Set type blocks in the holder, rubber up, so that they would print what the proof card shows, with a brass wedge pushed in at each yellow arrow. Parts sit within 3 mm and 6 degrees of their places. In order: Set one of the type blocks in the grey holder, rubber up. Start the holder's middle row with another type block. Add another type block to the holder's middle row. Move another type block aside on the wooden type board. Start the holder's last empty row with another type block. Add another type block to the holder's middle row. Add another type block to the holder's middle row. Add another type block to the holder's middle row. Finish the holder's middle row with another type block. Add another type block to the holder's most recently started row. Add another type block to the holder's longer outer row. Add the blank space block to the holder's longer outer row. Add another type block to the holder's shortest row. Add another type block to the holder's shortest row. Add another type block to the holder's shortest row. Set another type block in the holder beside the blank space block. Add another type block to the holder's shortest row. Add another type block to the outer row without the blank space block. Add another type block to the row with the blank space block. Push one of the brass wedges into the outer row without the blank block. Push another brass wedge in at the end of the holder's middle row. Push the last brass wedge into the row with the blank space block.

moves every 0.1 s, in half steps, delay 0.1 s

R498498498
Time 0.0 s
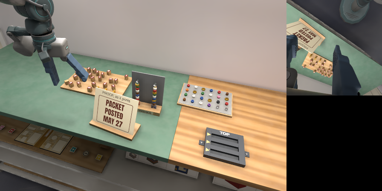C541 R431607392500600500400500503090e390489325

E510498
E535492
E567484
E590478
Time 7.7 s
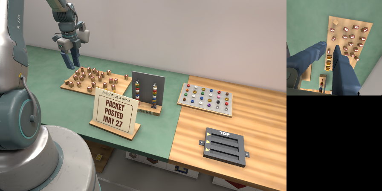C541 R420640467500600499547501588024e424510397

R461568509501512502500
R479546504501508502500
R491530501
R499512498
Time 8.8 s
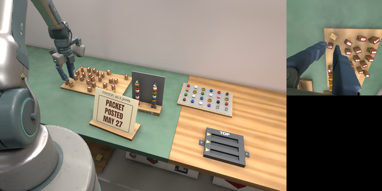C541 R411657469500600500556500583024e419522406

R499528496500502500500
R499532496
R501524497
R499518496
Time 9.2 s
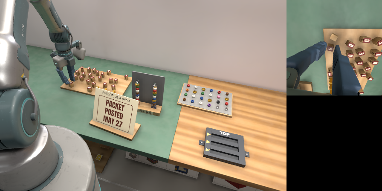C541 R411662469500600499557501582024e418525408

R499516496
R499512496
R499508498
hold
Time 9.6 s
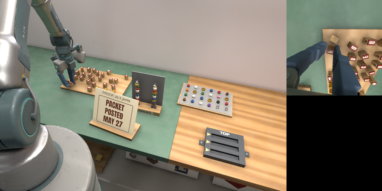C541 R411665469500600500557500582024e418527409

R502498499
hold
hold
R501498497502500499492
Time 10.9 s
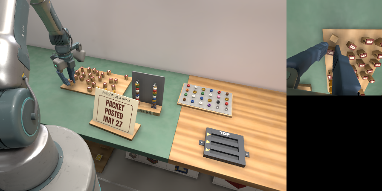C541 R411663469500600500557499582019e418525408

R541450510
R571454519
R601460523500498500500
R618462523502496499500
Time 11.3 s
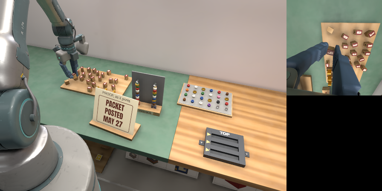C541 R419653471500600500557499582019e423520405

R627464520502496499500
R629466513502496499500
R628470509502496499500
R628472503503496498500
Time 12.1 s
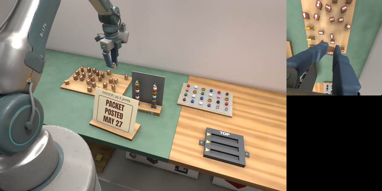C541 R472640476501600503552497585019e451518401

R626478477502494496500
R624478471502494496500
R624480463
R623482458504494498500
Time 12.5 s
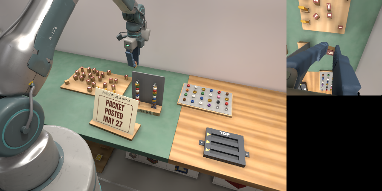C541 R499636471502600505548495588019e464518396

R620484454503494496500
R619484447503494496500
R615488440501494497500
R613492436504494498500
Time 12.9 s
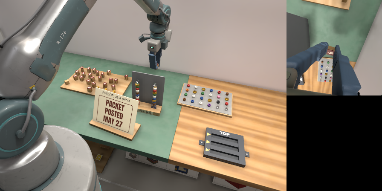C541 R525633462503600506544493589019e476520390

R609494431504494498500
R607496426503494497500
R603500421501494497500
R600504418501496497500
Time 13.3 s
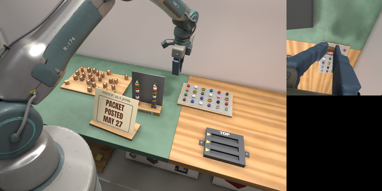C541 R548632448503600509540491591019e488522382

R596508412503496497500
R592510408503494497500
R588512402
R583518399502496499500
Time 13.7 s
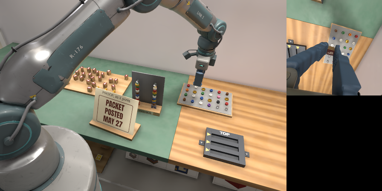C541 R569634430504599511536489593019e499525373

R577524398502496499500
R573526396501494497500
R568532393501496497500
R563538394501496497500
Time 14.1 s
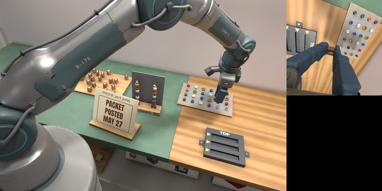C541 R584639412503599512534488593019e509531363

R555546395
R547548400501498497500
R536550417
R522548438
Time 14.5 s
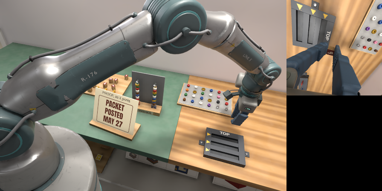C541 R599649387504599513531486594019e517538352

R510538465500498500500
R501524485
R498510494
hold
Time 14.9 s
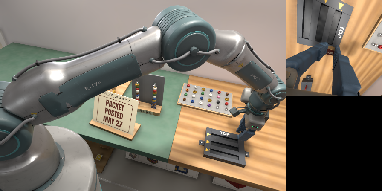C541 R602658379503599514530486595019e521544348

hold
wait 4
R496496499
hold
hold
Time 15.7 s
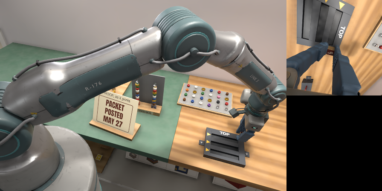C541 R602658379504599514530486594019e521545348

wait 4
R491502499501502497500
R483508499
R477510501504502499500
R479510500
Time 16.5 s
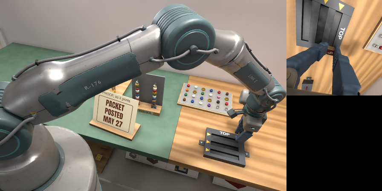C541 R601659379505599514530485594019e521543348

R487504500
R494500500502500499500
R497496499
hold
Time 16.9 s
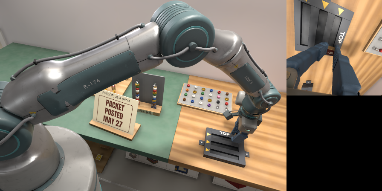C541 R598661379505599516531484594019e520542348

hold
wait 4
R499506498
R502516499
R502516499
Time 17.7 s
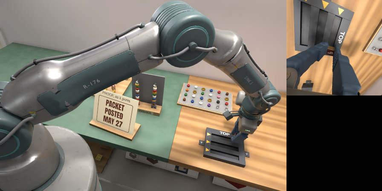C541 R598662379505599516531483594019e520542348

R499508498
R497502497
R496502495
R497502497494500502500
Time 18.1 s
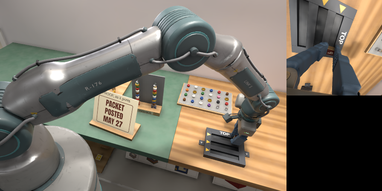C541 R599665379505599516531483594019e521544348

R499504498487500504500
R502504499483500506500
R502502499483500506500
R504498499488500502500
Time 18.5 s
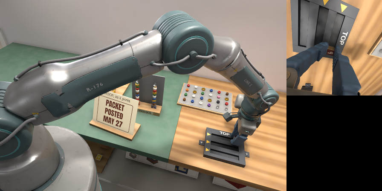C541 R599666379502600509531491595019e522548350

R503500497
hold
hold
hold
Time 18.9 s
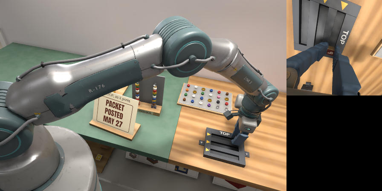C541 R600666379501600503531497595019e522551352

R499496498500500500510
R497496499500500500504
hold
hold
hold
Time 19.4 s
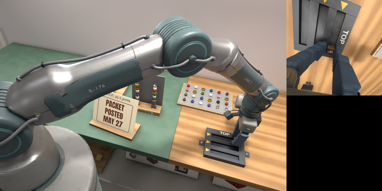C541 R600666379501600503531497595023e522551352

R498498501
hold
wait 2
R498478501
R497460503
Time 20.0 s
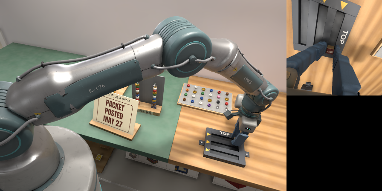C541 R600666379501600503531497595023e522551352

R492446515500498500500
R483446533500494500500
R475444565500492500500
R460446589500490500500
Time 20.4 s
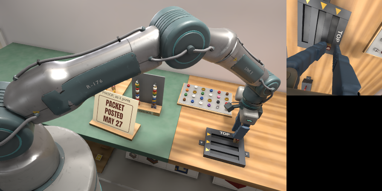C541 R599657383501600503530497595023e519545354

R448450607500486500500
R438456610500484500500
R431464609500482502500
R426468607500482502500
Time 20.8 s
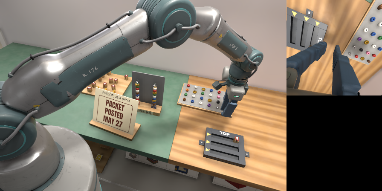C541 R591648401501600503522497598023e512539364

R420472603500480500500
R415476601500478500500
R409480598500476500500
R405484592500476502500
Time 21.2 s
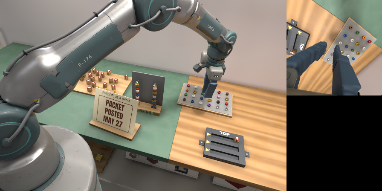C541 R573642426501600502506498600023e503534375

R399488585500474502500
R395488583500474500500
R389490577500474500500
R384494570500474500500
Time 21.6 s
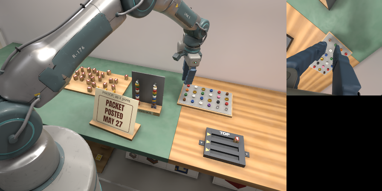C541 R553640446500600501488499599023e492531385

R381496562502474500500
R378500559502474502500
R375500553499474502500
R374504545500474500500
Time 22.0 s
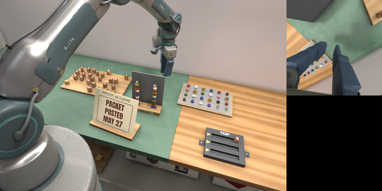C541 R528640460500600501469499595023e480526393

R372506537500474500500
R371506531500476500500
R367508525499476502500
R366512520499476502500
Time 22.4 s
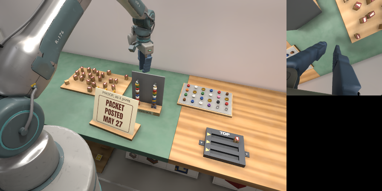C541 R505641468500600501454500589023e466522398

R366514512500478500500
R367514504500480500500
R366518496502482501500
R367520491500484503500
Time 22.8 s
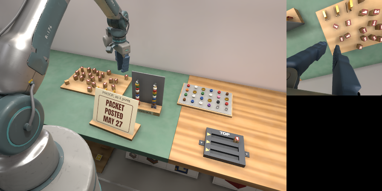C541 R477644472501600500440500580023e452520401

R371524485499484502500
R380528481500486500500
R403534480500490500500
R431536482500494503500
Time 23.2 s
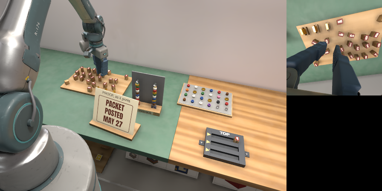C541 R447651470501600500430501571023e439518403

R463532488
R486524494501498501500
R497514497
R500504497500500500500
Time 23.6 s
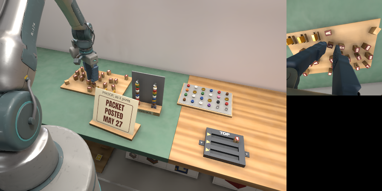C541 R437658468500600500428500569023e434521406

hold
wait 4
R501498499
hold
hold
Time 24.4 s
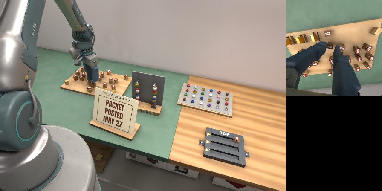C541 R438658468500600500428500569023e434521406

R500498497
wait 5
R499504496500500500503
R497512491
R497520491
R500522494
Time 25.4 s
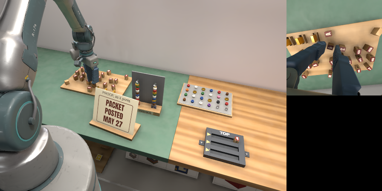C541 R438659467500600500428500569026e434522406

R501522499
R503520497
R500514497
R500508497
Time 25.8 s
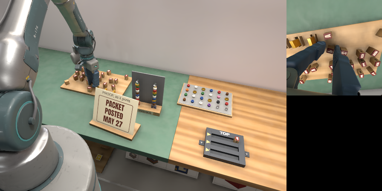C541 R438665467500600500428500569026e434525408

hold
hold
hold
R500498497500500500489
hold
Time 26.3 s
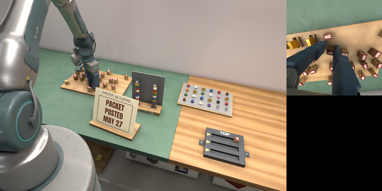C541 R438666467500600500428500569026e434526409

hold
hold
hold
hold
R499478499
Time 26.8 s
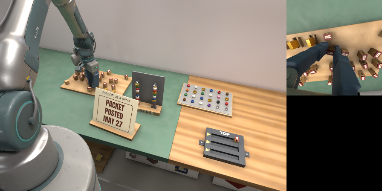C541 R438666467500600500428500569019e434526409

R499458499
R504444499
R514442500
R542446507
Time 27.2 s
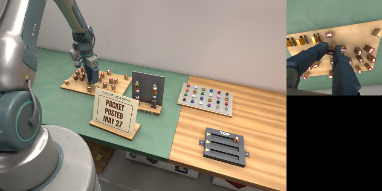C541 R438658467500600500427500569019e434521406

R573452511
R604456512
R623458508
R630460501
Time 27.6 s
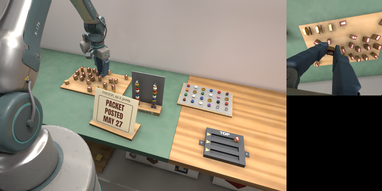C541 R455649469500600500428500569019e441517402

R630462495
R629466488
R629468482501502499500
R629470477501508499500
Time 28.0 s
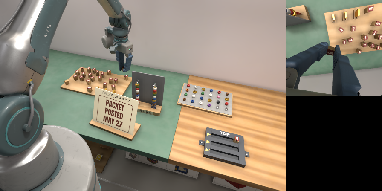C541 R483641468499600500428500569019e455517399

R629470471501514499500
R626474462500518500500
R622476456501522501500
R619478451503526500500
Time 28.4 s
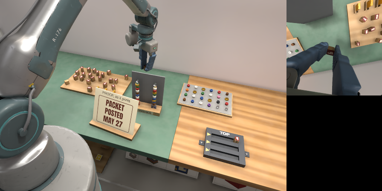C541 R510636461499600501435498576019e469518393

R618478444503528500500
R616482437503530500500
R613486431503532502500
R609488424504532500500
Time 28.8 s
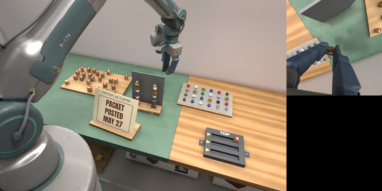C541 R535633449498600503453496588019e481519386

R606492419504534500500
R602496411503534499500
R597502407502536501500
R591506402504536499500
